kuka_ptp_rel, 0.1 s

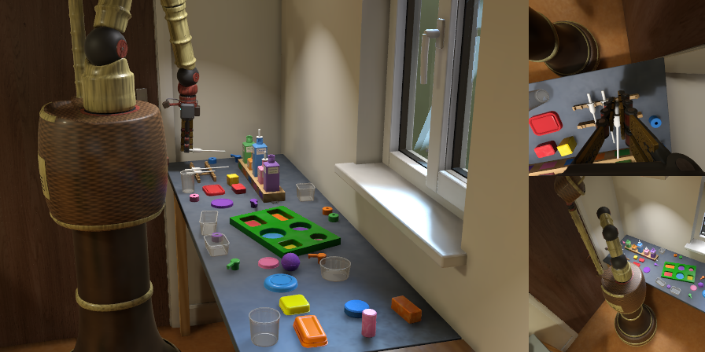R joints -46 26 49 88 11 18 49, 355 359 882, -5 3 -100, 24 97 2, 6. Torso joints 395. Camera -247 -2188 1633, 32 89 -32, 94 -34 0

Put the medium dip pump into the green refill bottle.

PTP_REL {A1 3.32, A2 -0.27, A3 -0.42, A4 -1.04, A5 6.17, A6 4.31, A7 -1.56}
GRIP(0.0)
